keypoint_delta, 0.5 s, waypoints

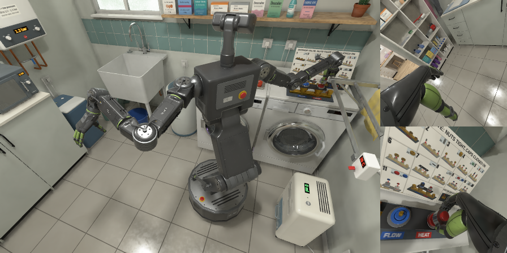R 931 708 1191, -2 100 -1, 68 2 73, 33, tips 16 21 124, 24 68 125, 7 69 125, -10 43 56, -22 41 51. L -510 616 613, 1 100 1, 80 -1 60, 96, tips 15 12 123, 21 -106 124, 4 -106 125, -13 -107 122, -28 -104 102. Base. Camera 1700, -4 68 73, 100 5 0

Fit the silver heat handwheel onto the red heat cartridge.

R500513500511499511491499489t503533489i497482495m499482493r500500500l500500500 L499501500500499500500499500 B500500500
